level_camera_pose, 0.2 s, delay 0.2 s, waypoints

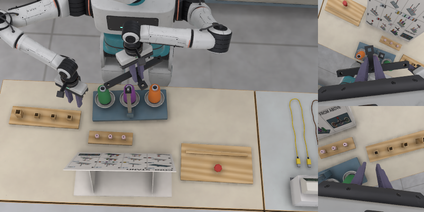R -310 1548 723, -4 100 -8, -89 0 46, 36. L -33 1339 739, 8 99 -12, -85 0 -52, 17. Base. Camera 1677, 3 91 42, 100 -4 0
R422887431496600492411500546036 L492835435508599488415500448017 B500500500

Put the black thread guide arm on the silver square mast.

L482836438501599486401500488009
